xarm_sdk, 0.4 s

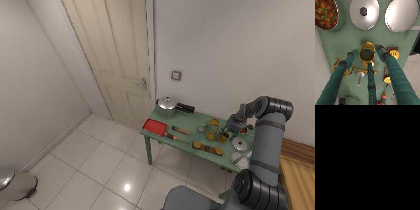R 655 -76 90, 8 0 -100, -69 -72 -5, 65. Base. Camera 14 201 885, 64 29 -71, 41 -91 0
arm.set_servo_cartesian([655.4, -76.3, 90.0, -177.1, -3.3, -44.0])
arm.set_gripper_position(433)
base.move(0.0, 0.0, 0.0)

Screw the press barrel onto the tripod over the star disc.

arm.set_servo_cartesian([656.5, -76.1, 86.8, -177.1, -3.4, -44.0])
base.move(0.0, -0.2, 0.0)
